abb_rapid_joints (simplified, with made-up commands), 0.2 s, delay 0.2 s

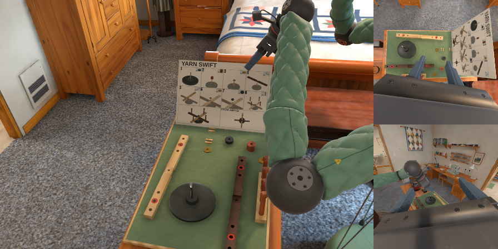R joints 55 35 -21 135 -102 58 -3, 595 -44 668, 37 93 -7, 90 -33 28, 110. L joints 71 53 -52 132 -121 109 66, 675 245 463, 55 11 -83, 8 -99 -8, 50. Torso joints 814. Camera 365 1142 964, 42 -66 -62, -86 -50 -6
T_ROB_R: MoveAbsJ [54.6,34.6,-21.5,135.3,-102.1,58.3,-2.5], v10, fine, tool0;
T_ROB_R: g_MoveTo 110.0;
T_ROB_L: MoveAbsJ [70.7,52.6,-52.0,132.1,-120.5,108.6,66.3], v10, fine, tool0;
T_ROB_L: g_MoveTo 50.1;
Set_torso [814.5];

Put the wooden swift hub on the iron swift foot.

T_ROB_R: MoveAbsJ [54.7,34.6,-21.5,135.3,-102.1,58.4,-2.4], v10, fine, tool0;
T_ROB_L: MoveAbsJ [70.9,50.2,-63.7,131.2,-124.0,102.1,73.3], v300, fine, tool0;
Set_torso [813.3];
